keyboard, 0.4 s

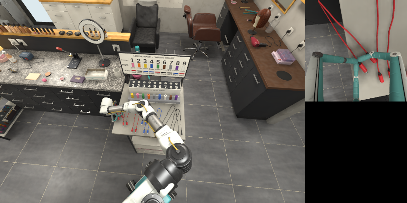R -339 1185 560, 10 99 4, 74 -5 -67, 0, tips 0 -1 166, 9 6 167, -7 4 166. Base. Head -42 57. Camera 2044, 0 85 53, 100 0 0

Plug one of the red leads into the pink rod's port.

> r2 thumb 0 1 0 index -1 0 -1 middle 2 -1 -1
